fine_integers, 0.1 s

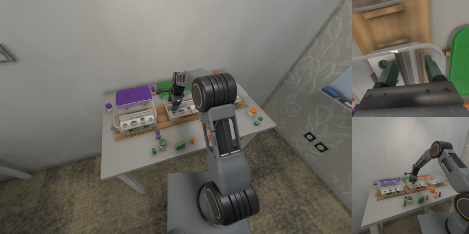R 577 164 50, 2 22 -98, 97 25 8, 63. Base. Head -2 52. Camera 15 164 642, 61 -2 -79, -3 -100 0
57660,16385,4994,-18375,-23890,-2856,6328,0,0,0,-348,9097

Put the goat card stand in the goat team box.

57693,16350,4965,-18352,-23883,-2880,6828,3,0,0,-368,9100
